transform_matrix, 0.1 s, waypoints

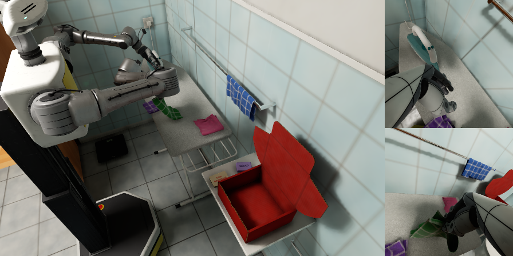R 503 199 207, 15 16 -98, 81 -58 3, 0, tips 17 42 135, 27 55 136, 6 54 136, -11 51 131. L 571 484 232, 35 -71 -61, -35 -70 62, 26, tips 15 -30 134, 25 -71 136, 7 -72 135, -11 -72 131. Base. Camera 283 -881 999, 24 67 -70, 92 -39 -6
right matrix: 0.560 0.815 0.151 0.503 0.799 -0.579 0.161 0.199 0.219 0.031 -0.975 0.207; gripper: 0.000; thumb: 0.017 0.042 0.135; index: 0.027 0.055 0.136; middle: 0.006 0.054 0.136; ring: -0.011 0.051 0.131
left matrix: 0.869 -0.350 0.350 0.571 0.002 -0.705 -0.710 0.484 0.495 0.617 -0.612 0.232; gripper: 0.026; thumb: 0.015 -0.030 0.134; index: 0.025 -0.071 0.136; middle: 0.007 -0.072 0.135; ring: -0.011 -0.072 0.131
base: 0.000 0.000 0.000

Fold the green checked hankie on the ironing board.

right matrix: 0.504 0.854 0.125 0.491 0.839 -0.519 0.165 0.199 0.206 0.022 -0.978 0.202; thumb: 0.019 0.058 0.130; index: 0.023 0.045 0.132; middle: 0.006 0.049 0.134
left matrix: 0.874 -0.341 0.347 0.571 0.002 -0.710 -0.704 0.483 0.486 0.616 -0.620 0.232; index: 0.025 -0.072 0.136
